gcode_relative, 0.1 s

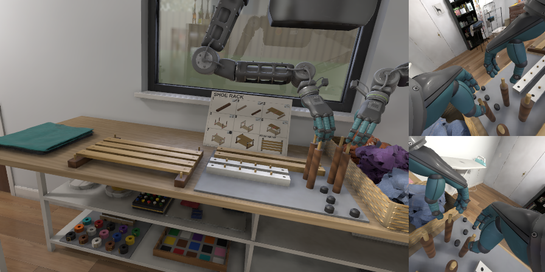R 145 70 212, -6 22 -97, 96 28 0, 41, tips 15 19 124, 21 75 125, 4 74 125, -12 75 122. L 145 160 213, -6 -21 -98, -95 30 -1, 40, tips 15 -19 124, 21 -74 125, 4 -74 125, -12 -75 122. Base. Camera 988 -177 426, -94 -18 -31, -21 97 8

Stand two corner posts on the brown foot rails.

T1 G91 G1 X0.0 Y0.0 Z-6.0 A0.0 B0.0 C0.0 S40.4
T2 G91 G1 X0.0 Y0.0 Z-6.0 A0.0 B0.0 C0.0 S40.4
